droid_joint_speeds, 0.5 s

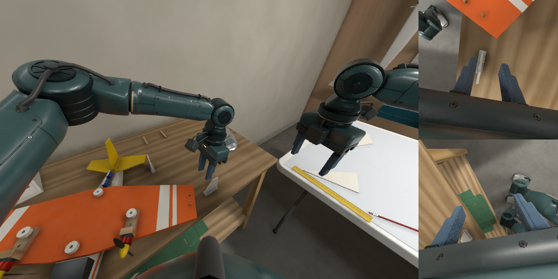R joints 114 63 -101 117 105 -95 -61, 388 -270 212, 0 -1 -100, -91 -41 1, 74. L joints 106 6 -112 85 113 -85 16, 426 14 118, -14 20 -97, 83 55 0, 34. Torso joints 374. Base. Head 0 38. Camera 116 0 494, 79 0 -62, 0 -100 0

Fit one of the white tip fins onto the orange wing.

[0.00, 0.00, 0.00, 0.00, 0.00, 0.00, 0.00, 0.32, -0.10, -0.15, -0.04, -0.17, -0.02, 0.03, 0.00, 0.69, 0.001, 0.000, 0.000, 0.000, 0.00, 0.00]
